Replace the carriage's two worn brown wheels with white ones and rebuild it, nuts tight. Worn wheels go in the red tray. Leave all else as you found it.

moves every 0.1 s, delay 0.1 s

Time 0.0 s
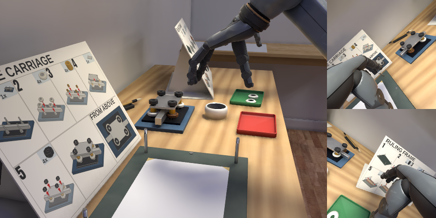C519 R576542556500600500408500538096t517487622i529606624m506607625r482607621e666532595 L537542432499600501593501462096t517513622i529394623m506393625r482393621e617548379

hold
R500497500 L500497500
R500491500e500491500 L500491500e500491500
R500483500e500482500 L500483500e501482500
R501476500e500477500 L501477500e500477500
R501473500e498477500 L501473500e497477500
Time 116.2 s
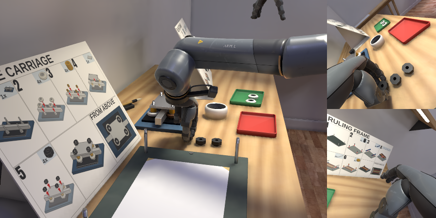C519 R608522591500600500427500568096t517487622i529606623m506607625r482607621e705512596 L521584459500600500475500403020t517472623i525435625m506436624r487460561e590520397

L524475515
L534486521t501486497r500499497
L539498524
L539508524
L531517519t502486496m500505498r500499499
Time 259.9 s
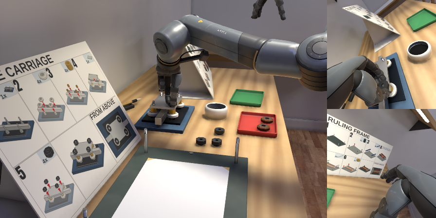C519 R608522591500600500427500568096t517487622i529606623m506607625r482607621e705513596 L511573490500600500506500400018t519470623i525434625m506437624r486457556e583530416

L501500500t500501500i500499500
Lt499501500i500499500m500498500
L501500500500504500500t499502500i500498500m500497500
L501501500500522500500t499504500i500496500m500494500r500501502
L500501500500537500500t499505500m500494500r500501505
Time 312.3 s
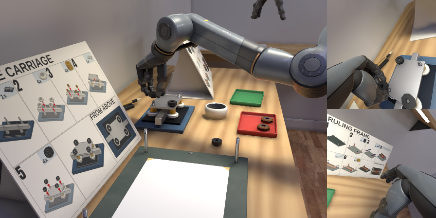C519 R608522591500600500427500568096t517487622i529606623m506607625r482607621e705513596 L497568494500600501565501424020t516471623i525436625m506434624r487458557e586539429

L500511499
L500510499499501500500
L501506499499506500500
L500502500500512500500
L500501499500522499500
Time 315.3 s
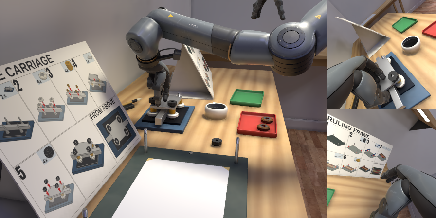C519 R608522591500600500427500568096t517487622i529606623m506607625r482607621e705513596 L503572493500600500475500403029t517476623i526430625m506430624r487458557e572526433

L481501509m500499500r500501505
L477500506t497500500m500498501r500501505
R499500499 L476500508
R498501501 L477500493t492492499
L483500474t495490499
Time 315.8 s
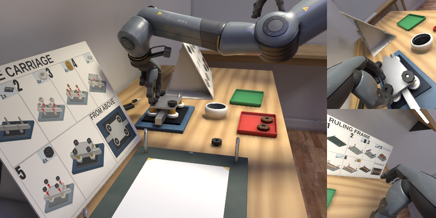C519 R608521590500600500426500568096t517487622i529606623m506607625r482607621e705513596 L495572498501600500475500403038t519484624i526429625m506430625r487459562e566521442

R502500502 L503499477t499497500r500500502
R502498498 L524499489t501500500r500500503
L532500488t502502500i500504499
R500499498 L530500486
R499500498 L519502508
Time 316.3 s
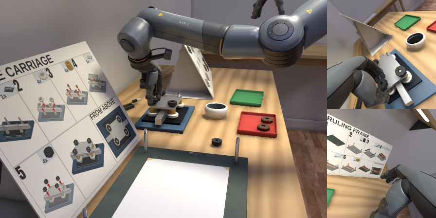C519 R608522592500600500427500568096t517487622i529606623m506607625r482607621e705513596 L500572491500600500474500403034t516476623i526429625m506423626r487459565e572526431

L506501531m500507498
L491501526
R500501502 L481501509i500499500m500500499
R501500501 L478499507m500499500
L477500510t493497500
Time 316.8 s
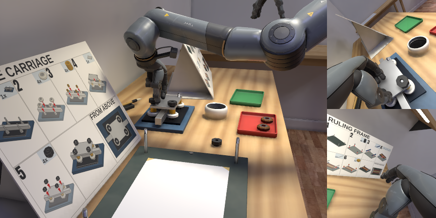C519 R608522591500600500427500568096t517487622i529606623m506607625r482607621e704513596 L500572497501600499475500403033t523480624i526430624m506430624r487459566e569524437

R499501502 L478500493t493492499
L483500473t496491499
L503499476t500497499r500500501
R501498497 L524499489t502500500
L533500488i500504500
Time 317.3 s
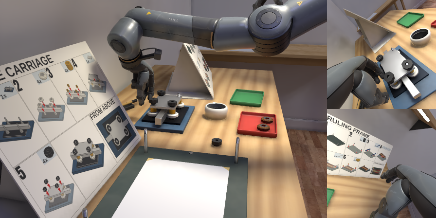C519 R608522592501600500427501568096t517487622i529606623m506607625r482607621e705513596 L493572493500600501474501403032t515476623i526424625m506429624r487459566e567522438

R500499498 L530500487i499506499
R499500499 L519502508i500503500m500506499
L505501531m500508499
L491501527i500499500
R500501502 L482501509m500501500
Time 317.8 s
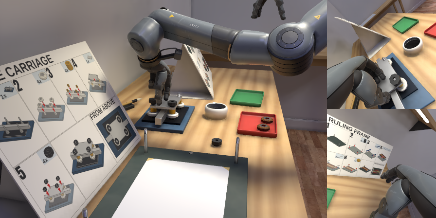C519 R607522591500600500427500568096t517487622i529606623m506607625r482607621e704513596 L502572497500600500475500403031t517477623i526430625m506430625r487459566e571526436

R501500501 L478499507m500499500
L477500509t493497500
R499501501 L477500493t492492499
L483500474t496491499
L503499476t500497499
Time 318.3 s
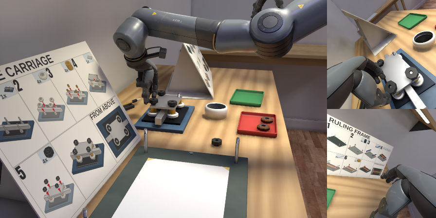C519 R607522591501600500427500568096t517487622i529606623m506607625r482607621e705513596 L491573496501600500475500403032t515478624i526429624m506430625r487459566e564517444

R501498498 L524499488t502500500
L533501488i500504500
R500499498 L530501487
L520502508
R499500499 L506501531m500507498
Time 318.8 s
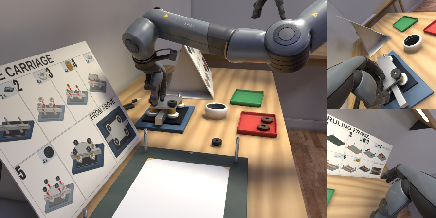C519 R608522591500600500427500568096t517487622i529606623m506607625r482607621e705513596 L502572490500600500475500403033t517477623i526430625m506425626r487459566e573527431

L491500526m500503499
R500501502 L481500509i500499500m500501500
R501500501 L477499507m500499500
L477499510t493497500
R499501502 L478500493t493492499m500499500
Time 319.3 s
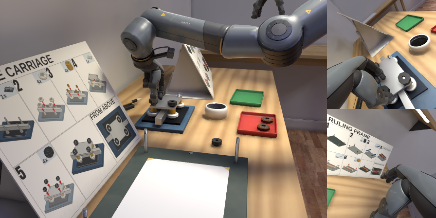C519 R608521590500600500426500568096t517487622i529606623m506607625r482607621e705513596 L496572498501600500475500403039t520485624i526429625m506430624r487459566e566521443

L483501473t496491499
L503499476t500497499
R501498497 L524498489t501500500
L533500488t502501500i500504499
R500499498 L530500487i499506499
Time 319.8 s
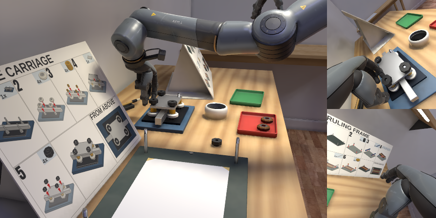C519 R608522592500600500427500568096t517487622i529606623m506607625r482607621e705513596 L497572492500600500474500403033t516476623i526425625m506428625r487459566e570524434

L520502508m500506499
R499500499 L506501531i500501500m500508499
L491500526m500503499
R500501502 L481500509i500499500
L478500507m500499500
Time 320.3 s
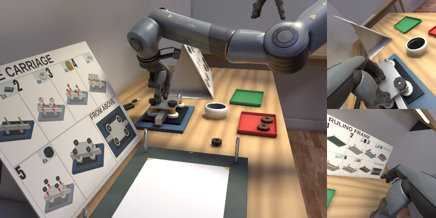C519 R607522591500600500427500568096t517487622i529606623m506607625r482607621e704513596 L501573497501600499475500403032t522478624i526430624m506430624r487459567e569524437

L477500510t493497500
R499501502 L477500493t493492499
L483500473t496491499
L503499476t499497499
R501498497 L524499489t501500500
